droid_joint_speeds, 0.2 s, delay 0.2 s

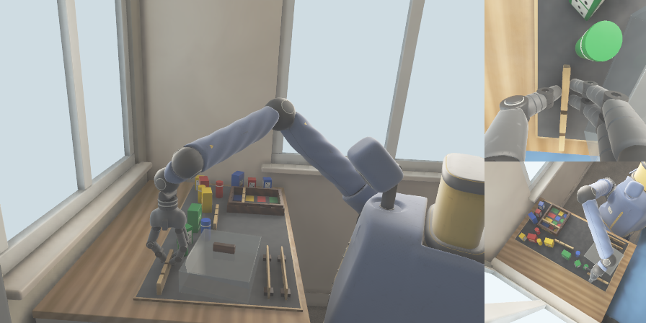R joints 135 -14 -110 82 -64 46 -20, 635 347 49, 1 0 -100, -87 -49 -1, 11, tips 0 -17 176, 15 16 178, -15 16 178. Torso joints 290. Base. Camera -16 1051 672, 47 -83 -30, -86 -50 4

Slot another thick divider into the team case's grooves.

[0.01, 0.01, 0.00, 0.00, 0.00, 0.01, 0.00, 1.00, 0.000, 0.070, -0.023, 0.000, -0.031, -0.018, 0.000, -0.028, -0.018, 0.000, 0.000, 0.000, 0.00]
